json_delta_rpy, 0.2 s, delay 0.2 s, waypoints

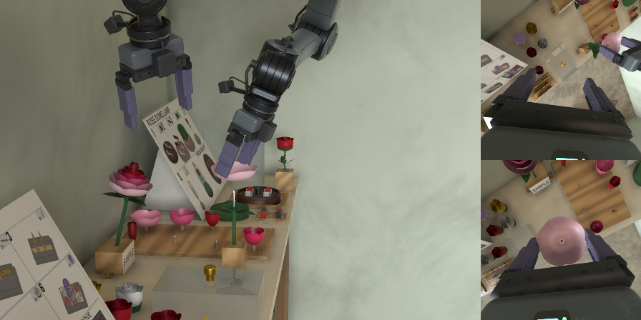R 260 -141 236, 39 -13 -91, -31 -95 0, 89. L 352 107 382, 0 -32 -95, -72 -66 23, 94. Base. Camera 65 1270 565, 12 -97 -22, -99 -13 0

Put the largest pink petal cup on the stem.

{"right": {"position": {"x": -0.2, "y": 10.5, "z": -12.6}, "rotation": {"roll": 0.0, "pitch": -1.0, "yaw": 0.1}, "grip": 0.90}, "left": {"position": {"x": -0.1, "y": -0.3, "z": -0.3}, "rotation": {"roll": -0.1, "pitch": 0.0, "yaw": 0.0}}, "base": {"forward": -0.4, "left": -0.1, "turn_left": 0.0}}
